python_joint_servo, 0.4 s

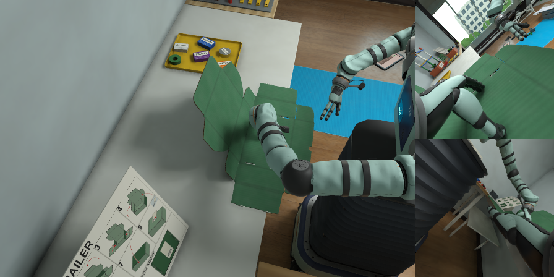R joints -21 68 -12 126 121 -41 -70, 255 -240 754, 12 33 -94, 30 89 35, 24, tips 47 87 62, 22 118 85, 4 129 86. L joints 85 32 -84 83 119 -47 -20, 477 -59 814, -9 -4 -100, -4 100 -4, 81, tips 13 7 102, 17 -89 104, 3 -90 105. Torso joints 202. Base. Camera 485 774 1812, 15 -58 -80, -96 -27 1
right.servo_j([-0.370, 1.179, -0.209, 2.204, 2.112, -0.708, -1.222])
right.gripper.move(0.024)
right.move_thumb(0.047, 0.087, 0.062)
right.move_index(0.022, 0.118, 0.085)
right.move_middle(0.004, 0.129, 0.086)
left.servo_j([1.485, 0.566, -1.474, 1.443, 2.079, -0.813, -0.344])
left.gripper.move(0.081)
left.move_thumb(0.013, 0.007, 0.102)
left.move_index(0.017, -0.089, 0.104)
left.move_middle(0.003, -0.090, 0.105)
torso.move(0.202)
base.move(0.000, 0.000, 0.000)

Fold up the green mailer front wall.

right.servo_j([-0.169, 1.023, -0.504, 2.244, 1.493, -0.513, -0.763])
right.move_index(0.022, 0.120, 0.082)
left.servo_j([1.478, 0.546, -1.485, 1.415, 2.087, -0.829, -0.348])
left.gripper.move(0.080)
left.move_thumb(0.014, 0.006, 0.102)
left.move_middle(0.004, -0.085, 0.107)
